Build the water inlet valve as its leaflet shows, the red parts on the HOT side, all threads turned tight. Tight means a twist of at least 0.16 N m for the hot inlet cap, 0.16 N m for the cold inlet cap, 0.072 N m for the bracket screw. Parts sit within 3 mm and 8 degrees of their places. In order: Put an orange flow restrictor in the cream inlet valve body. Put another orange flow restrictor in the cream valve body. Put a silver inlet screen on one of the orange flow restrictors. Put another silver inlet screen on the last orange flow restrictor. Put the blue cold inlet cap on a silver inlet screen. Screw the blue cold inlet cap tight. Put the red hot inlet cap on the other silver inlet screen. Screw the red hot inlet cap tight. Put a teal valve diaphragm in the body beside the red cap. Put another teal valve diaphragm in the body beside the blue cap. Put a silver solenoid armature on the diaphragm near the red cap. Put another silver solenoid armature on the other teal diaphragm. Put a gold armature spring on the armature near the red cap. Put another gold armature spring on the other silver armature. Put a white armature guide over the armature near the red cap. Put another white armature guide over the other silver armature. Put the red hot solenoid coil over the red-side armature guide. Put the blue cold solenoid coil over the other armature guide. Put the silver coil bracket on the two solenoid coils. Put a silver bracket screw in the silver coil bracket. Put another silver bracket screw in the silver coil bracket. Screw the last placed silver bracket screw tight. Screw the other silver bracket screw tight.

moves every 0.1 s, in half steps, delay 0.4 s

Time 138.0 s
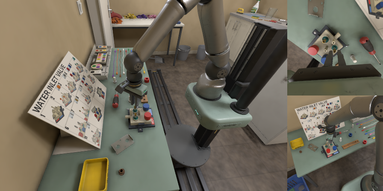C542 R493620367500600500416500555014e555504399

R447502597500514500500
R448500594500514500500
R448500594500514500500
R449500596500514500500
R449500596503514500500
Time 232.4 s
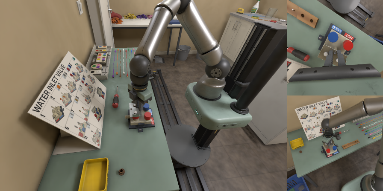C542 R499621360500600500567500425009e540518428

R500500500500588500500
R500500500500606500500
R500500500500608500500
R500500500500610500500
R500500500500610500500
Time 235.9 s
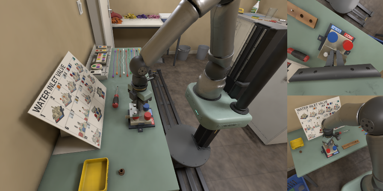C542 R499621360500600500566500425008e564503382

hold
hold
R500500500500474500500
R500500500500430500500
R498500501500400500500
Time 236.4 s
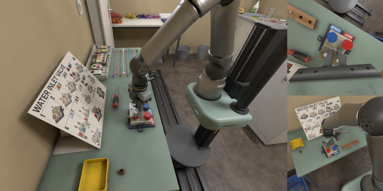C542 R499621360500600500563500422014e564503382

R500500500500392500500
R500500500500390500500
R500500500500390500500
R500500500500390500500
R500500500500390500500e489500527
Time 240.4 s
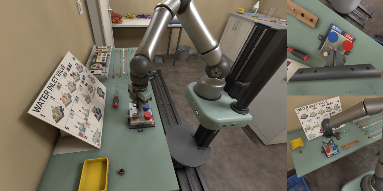C542 R500621360500600500568500426007e540518428

R500502500500610500500
R500502500500610500500
R500502500500610500500
R500502500502610499500
R500502500502610499500
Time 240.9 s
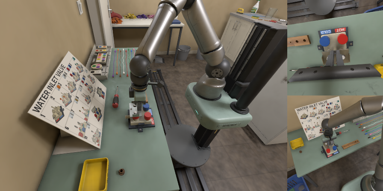C542 R500621360500600500497500400007e545512420

R500502500500610500500e514490473
R500502500500610500500
R500502500500610500500
R500502500500610500500
R500502500502610499500
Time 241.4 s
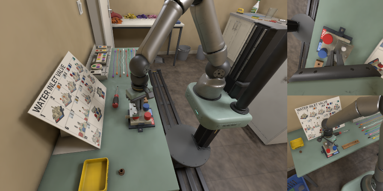C542 R500621360500600500411500454007e551507409

R500502500502610499500
R500502500500610500500
R500502500500608500500
R500502500500608500500
R500502500500610500500
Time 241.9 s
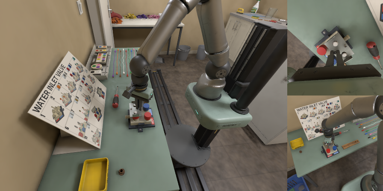C542 R500621360500600500416500555007e555504401

R500502500500610500500
R500502500500610500500
R500502500500610500500
R500502500500610500500e506500485
R500500500500610500500
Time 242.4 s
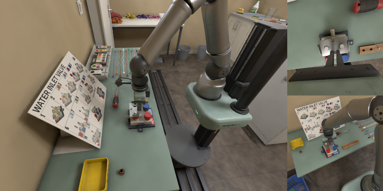C542 R500621360500600500506500600007e558503394

R500500500500610500500
R500502500500610500500
R500500500500610500500
R500500500500610500500
R500500500500610500500
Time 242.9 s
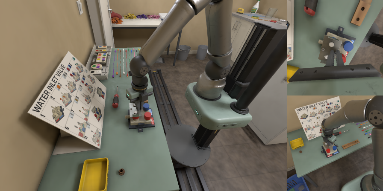C542 R500621360500600500590500544007e561502389

R500500500500602500500
R500500500500562500500
R500502500500522500500
hold
hold
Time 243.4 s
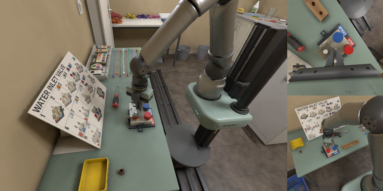C542 R500621360500600500582500443007e564503383

R500502500500500500510
R500502500500500500507
hold
hold
hold
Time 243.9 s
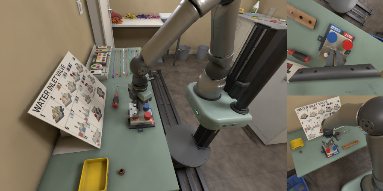C542 R500621360500600500563500422007e564503381

hold
R500496500500486500500
R500492500500472500500
R498492501500450500500
R497494500500430500500
R497494500500418500500
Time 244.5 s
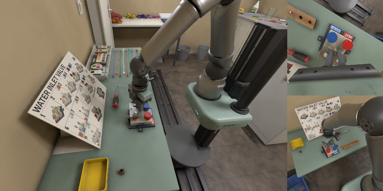C542 R500621360500600500564500423014e564503381

R497494500500412500500
R497494500500410500500
R496494501500410500500
R494496499500412500500
R494496499500410500500
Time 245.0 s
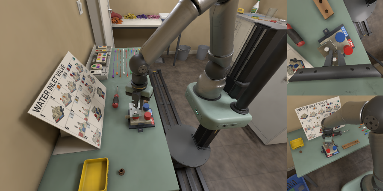C542 R499619360500600500596500473014e564502385

R496498498500410500500e489502522
R497498500500410500500
R496498501500410500500
R494496499500410500500
R494498499500410500500
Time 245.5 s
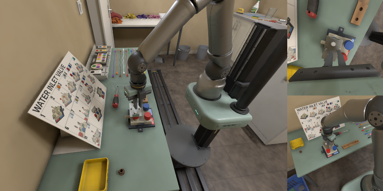C542 R498618360500600500583500556014e562502389

R494500499500410500500
R496498498500410500500
R494498499500412500500
R494500499500410500500
R494500499500410500500
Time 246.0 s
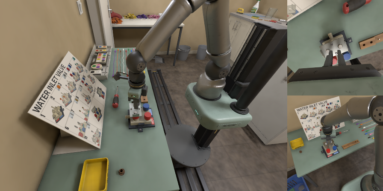C542 R496617360500600500511500599014e559503394

R494498499500412500500
R494498499501410502500
R494500499500410500500
R496500498500410500500e483508527
R494500499500410500500
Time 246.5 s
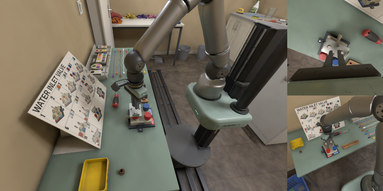C542 R495617360500600500432501573014e556504398

R494500499500410500500
R494500499500412500500
R494500499500412500500
R494500499500410500500
R494500499500410500500
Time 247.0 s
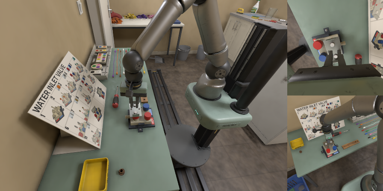C542 R493617360500600500400500495014e552506405

R494500499500410500500
R494502499500410500500
R493502498500412500500
R493500498500416500500
R494502499500424500500
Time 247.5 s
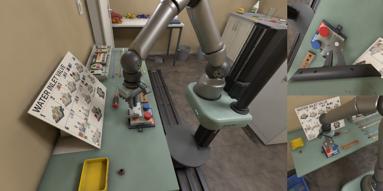C542 R492617359500600500439500421014e548509411

R494502499500432500500e480522529
R496504501500444500500
R497504500500458500500
R500506500500472500500
R500508500500484500500
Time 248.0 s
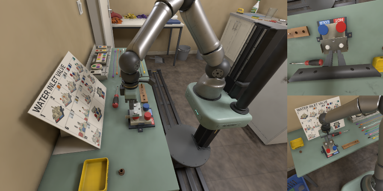C542 R490617359500600500507500400014e542514418

R500504500499492498500
hold
hold
hold
R500508500
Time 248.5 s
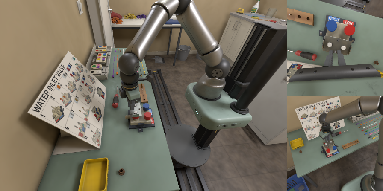C542 R490619359500600500543500410014e539518422

R500514500
hold
R500502500
hold
hold
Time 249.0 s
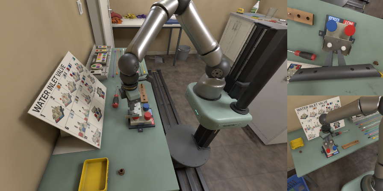C542 R490620359500600500543500410014e538518423

R500500500500500500486
hold
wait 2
R500500500501524502500
R500500500501568502500
R500500500500598500500
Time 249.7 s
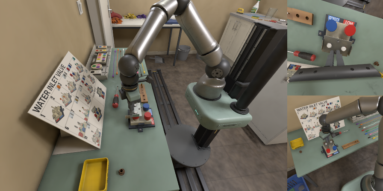C542 R490620359500600500543500410008e538519422

R500500500500606500500
R500500500500606500500
R500500500500608500500
R500500500500608500500
R500500500500606500500
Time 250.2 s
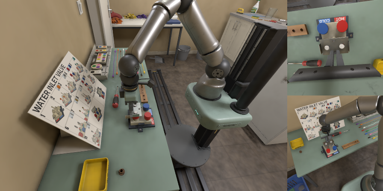C542 R490620359500600500500500400008e540515418

R500500500500606500500
R500500500502606499500
R500500500502606499500
R500500500500606500500
R500500500500608500500
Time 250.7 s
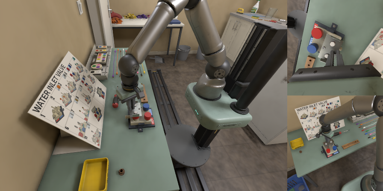C542 R490620359500600500414500448007e546510408

R500500500500606500500
R500500500500606500500
R500500500500606500500
R500500500500606500500
R500500500500608500500e508498481
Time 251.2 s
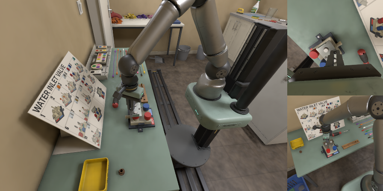C542 R490620359500600500412500547008e550508400

R500500500500608500500
R500500500500606500500
R500500500500608500500
R500500500500608500500
R500500500500606500500
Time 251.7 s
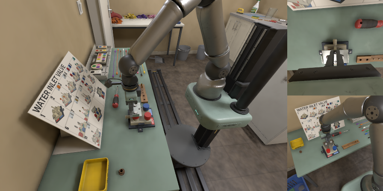C542 R490620359500600500494500600007e553506393

R500500500500606500500
R500500500500606500500
R500500500500606500500
R500500500500606500500
R500500500500608500500
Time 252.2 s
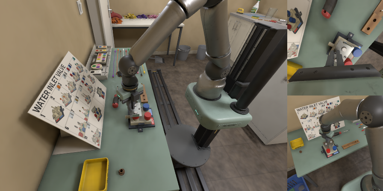C542 R490620359500600500582500557007e556506386

R500500500500608500500
R500500500500606500500
R500500500500582500500
R500500500500540500500
hold
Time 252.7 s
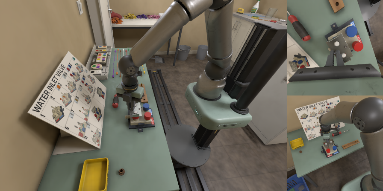C542 R490621359500600500591500459008e558506379

hold
R500500500500498500510
R500500500500498500506
R500502500500500500500
hold
